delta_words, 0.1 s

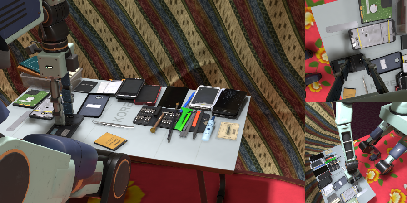R -252 612 1085, 0 100 0, 23 0 97, 47. Camera 644, -1 48 88, 100 2 0

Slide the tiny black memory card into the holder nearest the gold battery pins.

R down 5 tipaway 0 open 24
